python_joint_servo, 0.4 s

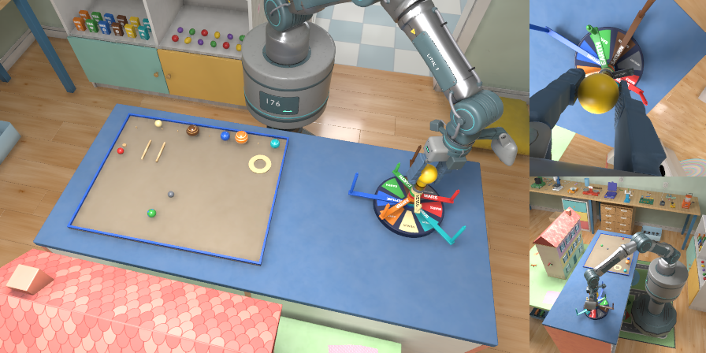R joints -46 47 68 0 65 30, 505 487 159, -1 -1 -100, -27 96 0, 51. Torso joints 120. Base. Camera 1154 190 1009, -54 -14 -83, -22 97 -1
arm.servo_j([-0.795, 0.829, 1.186, 0.006, 1.137, 0.516])
arm.gripper.move(0.051)
torso.move(0.120)
base.move(0.000, 0.000, 0.000)

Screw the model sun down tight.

arm.servo_j([-0.765, 0.863, 1.121, 0.002, 1.165, 1.454])
arm.gripper.move(0.045)
